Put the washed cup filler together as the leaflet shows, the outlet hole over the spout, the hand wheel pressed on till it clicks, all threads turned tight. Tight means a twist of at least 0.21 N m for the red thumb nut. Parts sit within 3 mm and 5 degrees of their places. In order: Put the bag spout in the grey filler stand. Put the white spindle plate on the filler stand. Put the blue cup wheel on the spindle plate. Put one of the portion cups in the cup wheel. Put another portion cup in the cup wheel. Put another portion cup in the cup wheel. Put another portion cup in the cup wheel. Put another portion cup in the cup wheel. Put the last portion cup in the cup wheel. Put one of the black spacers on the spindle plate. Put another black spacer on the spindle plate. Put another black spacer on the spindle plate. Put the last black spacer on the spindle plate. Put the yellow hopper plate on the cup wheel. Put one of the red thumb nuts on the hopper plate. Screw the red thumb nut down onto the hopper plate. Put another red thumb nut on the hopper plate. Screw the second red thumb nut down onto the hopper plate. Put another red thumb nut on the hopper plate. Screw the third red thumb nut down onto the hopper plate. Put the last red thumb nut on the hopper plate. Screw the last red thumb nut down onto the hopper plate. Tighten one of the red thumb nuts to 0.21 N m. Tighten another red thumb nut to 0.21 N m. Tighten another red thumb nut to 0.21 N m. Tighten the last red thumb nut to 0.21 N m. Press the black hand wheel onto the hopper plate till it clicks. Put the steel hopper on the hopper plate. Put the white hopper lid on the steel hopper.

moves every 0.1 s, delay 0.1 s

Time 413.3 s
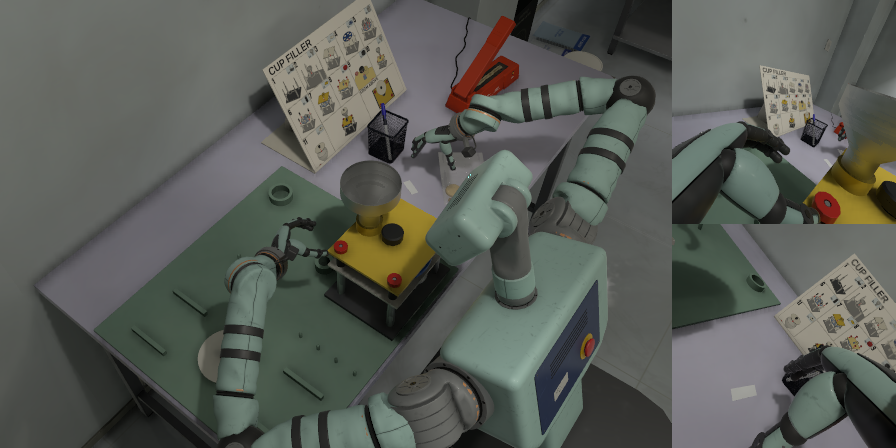C551 R555783527500600499412501548081t513490603i518589604m503590605e645716502 L485760449580550533538500408061t513497604i520424605m506424605e459765343

L476511478493500518500
L476512478492500518500
L476513478492500517500
L476513478493500517500
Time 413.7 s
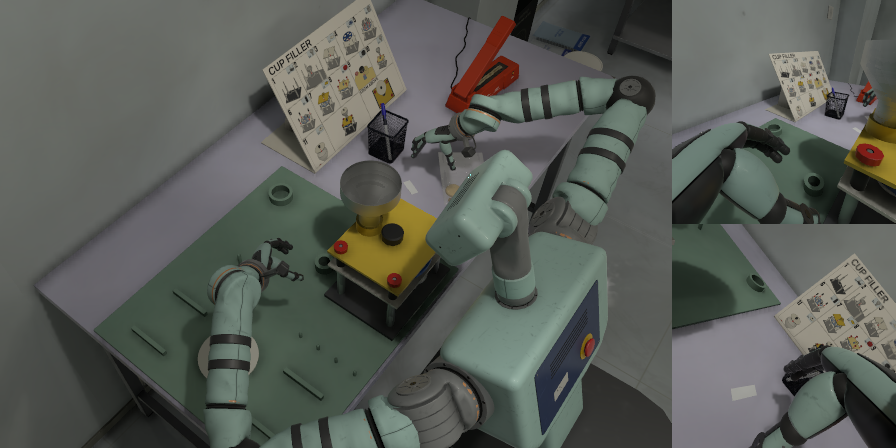C551 R555783527500600499412501548081t513490603i518589604m503590605e645716502 L473766439563573526537500407061t513497604i520424605m506424605e459759336

L477514478493501518500
L477514478492501518500
L477515478492500518500
L478516478493500518500e504499489
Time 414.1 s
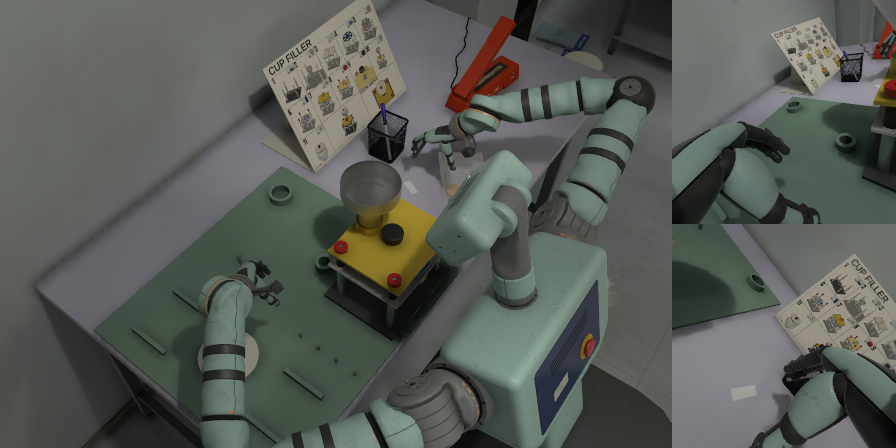C551 R555783527500600499412501548081t513490603i518589604m503590605e645716502 L461774429542589517537500407061t513497604i520424605m506424605e460754329

L478516478493500518500
L479518479493500517500
L479519479493500517500
L478521479494500515500
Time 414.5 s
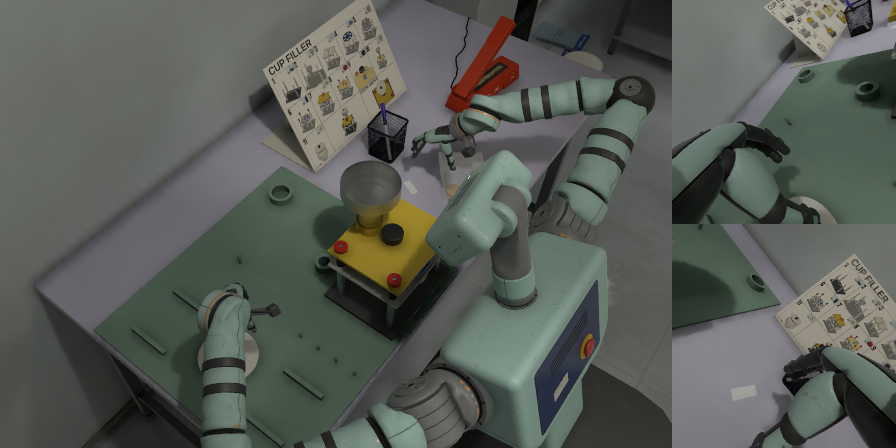C551 R555783527500600499412501548081t513490603i518589604m503590605e645716502 L450782420516598507537501407061t513497604i520424605m506424605e462753323

L479523480495500511500
L485521485497500506500
L491516490
L496508495
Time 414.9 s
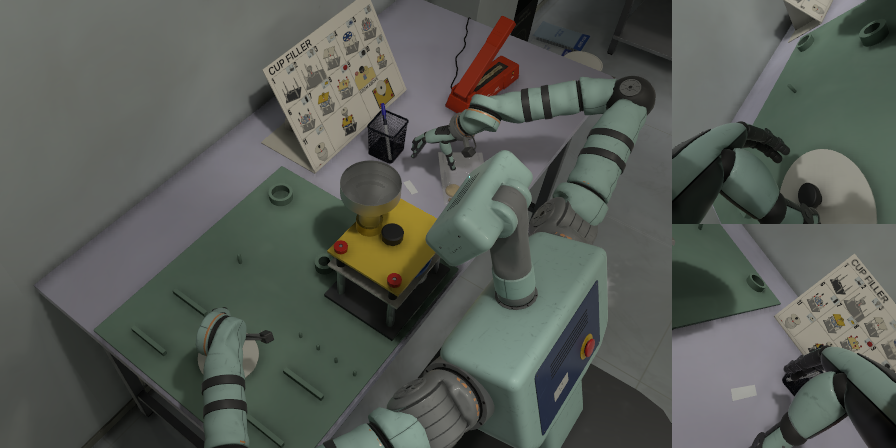C551 R555783527500600499412501548081t513490603i518589604m503590605e645716502 L441792412500600500536500407061t513497604i520424605m506424605e465754318

hold
hold
hold
hold
L501499500
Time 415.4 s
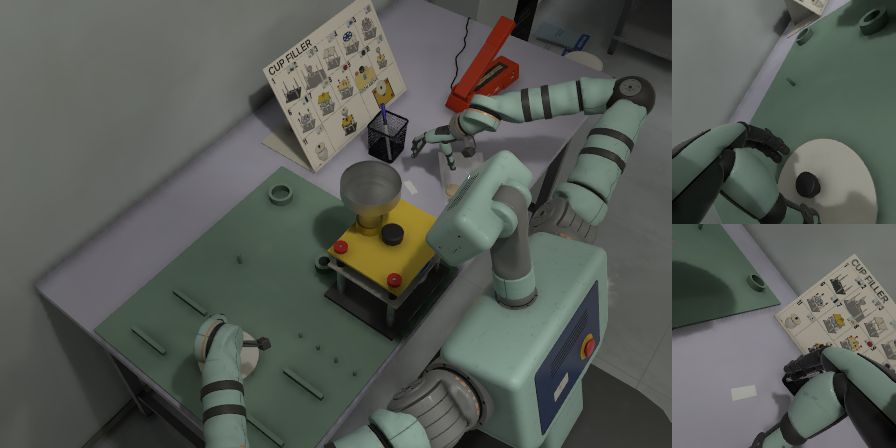C551 R555783527500600499412501548081t513490603i518589604m503590605e645716502 L440795411500600500537500407061t513497604i520424605m506424605e465755317

hold
L501499500
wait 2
L500501499t500497500i500503500m499503500
L500504499t500494500i500505500m499505500
L501507499i500505500
